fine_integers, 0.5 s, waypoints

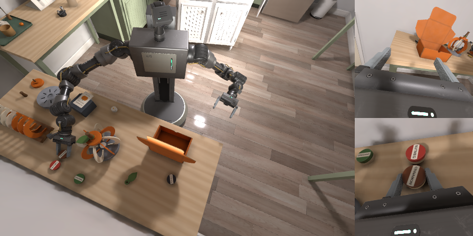R 698 -557 17, 81 -13 -57, -16 -99 0, 54. L 414 420 140, 87 -49 -7, -48 -87 8, 110. Base. Camera 900 102 1017, -43 3 -90, -3 100 5
69838,-55702,1741,27105,-2268,14211,5438,41403,41987,13998,19992,-4405,18274,11000,0,0,0

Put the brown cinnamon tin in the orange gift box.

63306,-53545,19317,27410,-2385,13170,4851,41396,41986,14000,19992,-4404,18274,11000,17,0,0
